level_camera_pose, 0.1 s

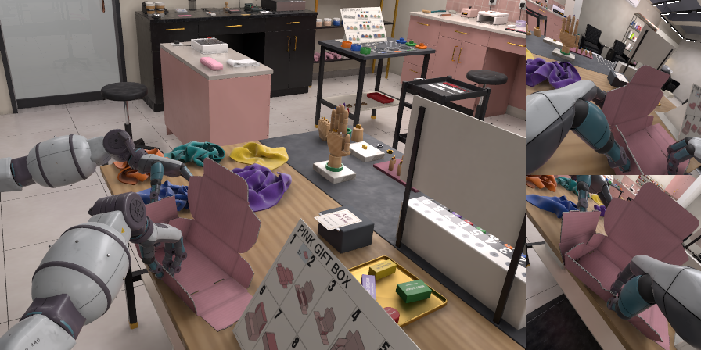R -224 747 976, 0 100 0, 64 0 77, 0, tips 23 51 151, 29 70 153, 5 66 152. L -222 677 1216, 35 54 -76, -91 0 -42, 118, tips 21 10 153, 30 -127 154, 6 -129 154. Base. Camera 794, 1 44 90, 100 -3 0
R444687494500600500564500577000t500500500i500500500m500500500 L445669554535554424409500458118t500500500i500500500m500500500 B500500500

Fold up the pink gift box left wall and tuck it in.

R444689494499600499563501577000t503531485i500482492m501491496 L445668551543554428414500449091t501479504i500512503m500507501
